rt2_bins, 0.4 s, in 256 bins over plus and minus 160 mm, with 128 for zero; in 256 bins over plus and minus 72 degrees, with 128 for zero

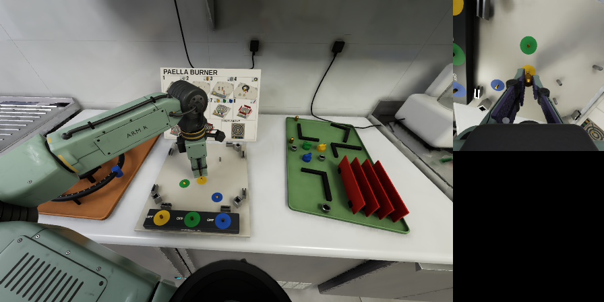R 593 110 70, 1 0 -100, 95 30 1, 13. Base. Head 3 43. Camera 239 4 488, 73 4 -68, 5 -100 0

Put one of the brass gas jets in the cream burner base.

0 127 127 112 128 128 128 254 128 128 128 128 128
